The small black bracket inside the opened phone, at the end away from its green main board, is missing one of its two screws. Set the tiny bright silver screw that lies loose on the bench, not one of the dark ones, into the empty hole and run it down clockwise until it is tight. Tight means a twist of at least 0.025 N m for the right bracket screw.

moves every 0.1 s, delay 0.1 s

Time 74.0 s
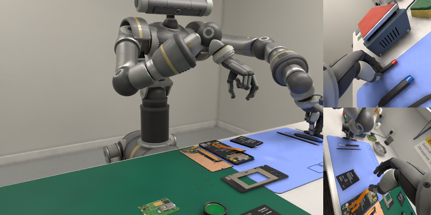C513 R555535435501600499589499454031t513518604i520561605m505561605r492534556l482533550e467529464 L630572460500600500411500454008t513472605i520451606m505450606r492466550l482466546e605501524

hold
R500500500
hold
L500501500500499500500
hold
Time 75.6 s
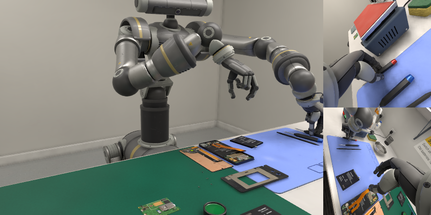C513 R555535435500600499589499454031t513518604i520561605m505561605r492534556l482533550e467529464 L630573460493600496410492457012t513473605i519449606m505449606r492466550l482466546e608501526

Lt500502499i500497499m500498499r500501503l500501502
Lr500501504
Lr500500503l501501502
Lt500499500r500500502l501501502
Ll500500501
Lr499500501l500500501
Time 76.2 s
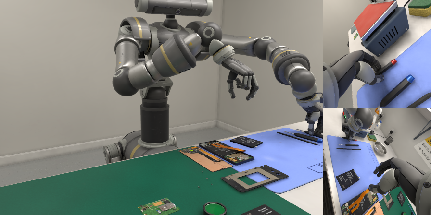C513 R555535435500600499589499454031t513518604i520561605m505561605r492534556l482533550e467529464 L630573460493600496410492456017t513475605i519446605m505446605r492466555l482467549e608501526

Ll500500501
hold
Li501501500
hold
hold
L500501500
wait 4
L500501500
hold
hold
hold
L500501500
hold
hold
hold
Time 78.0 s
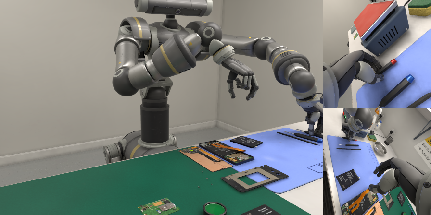C513 R555535435500600499589499454031t513518604i520561605m505561605r492534556l482533550e467529464 L630573460493600496410492456016t512475605i520447605m505446605r491466555l482467550e608501526

L500502500
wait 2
L501501501t500496500i500503500m500502501
Lt500495500i500505500m500504500
Lt500494500m500504500
Lt500493499i500505500m500505500
Li499505500m500505500
Lt500496499i499500500m500505500
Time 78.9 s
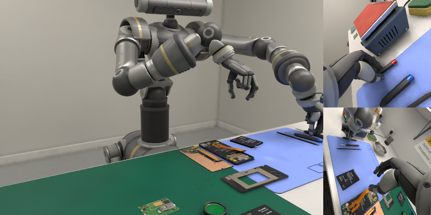C513 R555535435500600499589499454031t513518604i520561605m505561605r492534556l482533550e467529464 L630573460493600496410492457011t513474606i521451606m505450605r491466555l482467550e608501526

Lt500493498i499502499m500501499
Lt501488496i499504498m500502498r500500499l500500499
Lt501485496i499505498m500503498r500500497l501500498
Lt501486496
Ll501500498
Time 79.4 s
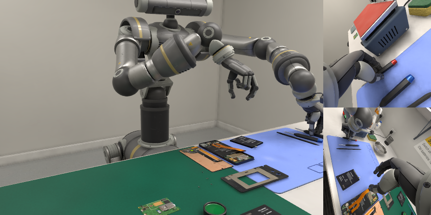C513 R555535435500600499589499454031t513518604i520561605m505561605r492534556l482533550e467529464 L630573460493600496410492457008t513473605i520453605m505452605r491466554l482467549e608501526

Lt501488496r500500498l501500498
Lr500500498l500500498
L501500500
L501499500r500500498l500500498
L499498500
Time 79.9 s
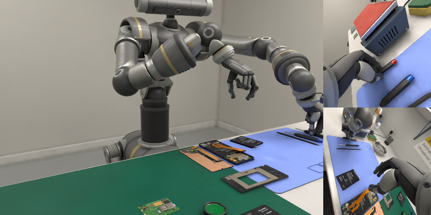C513 R555535435500600499589499454031t513518604i520561605m505561605r492534556l482533550e467529464 L630573460493600496410492456007t513472605i520452605m506452605r492467551l482467546e608501526

L497497499
L496496497t500489497m499504498r500499498l500499498
L495497497
L496499498
hold
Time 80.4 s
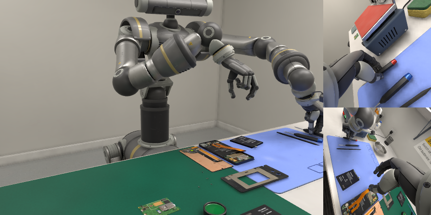C513 R555535435500600499589499454031t513518604i520561605m505561605r492534556l482533550e467529464 L628572459493600496410492456007t512472605i520452605m505452605r492466549l482466544e608500526

Lr500499499l500499500
hold
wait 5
L498499499
L497499498t501484495i499507498m500506497r500499500
Lt502480493i499509497m500508496
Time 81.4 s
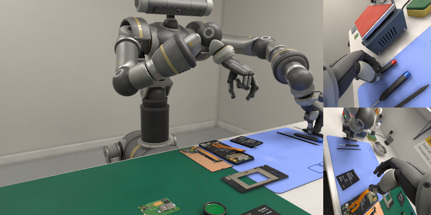C513 R555535435500600499589499454031t513518604i520561605m505561605r492534556l482533550e467529464 L627571459493600496410492456007t512472605i520452605m505452605r492465547l482465543e607500526

hold
Li498510496
Lm499509496
hold
hold
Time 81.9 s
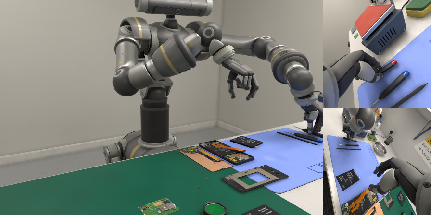C513 R555535435500600499589499454031t513518604i520561605m505561605r492534556l482533550e467529464 L627571458493600496410492456006t512471605i520453605m505452605r492464548l482465543e607500525

hold
hold
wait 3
L494488497498501499500
L488477495494502497500
L485477495489503494500
